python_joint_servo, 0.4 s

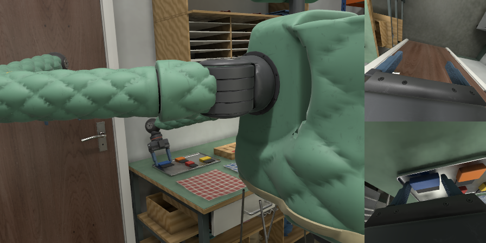R joints 74 12 -90 48 96 -97 -144, 916 -48 822, -42 0 -91, 0 -100 0, 77. L joints 93 66 -84 102 93 -98 36, 755 467 1159, 0 0 -100, 0 100 0, 110. Torso joints 737. Base. Camera -430 707 1346, 82 -54 -19, -56 -83 -6
right.servo_j([1.294, 0.207, -1.579, 0.841, 1.668, -1.685, -2.505])
right.gripper.move(0.077)
left.servo_j([1.620, 1.159, -1.463, 1.784, 1.616, -1.710, 0.629])
left.gripper.move(0.110)
torso.move(0.737)
base.move(0.000, 0.000, 0.000)

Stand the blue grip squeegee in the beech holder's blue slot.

right.servo_j([1.293, 0.203, -1.579, 0.833, 1.668, -1.686, -2.509])
right.gripper.move(0.037)
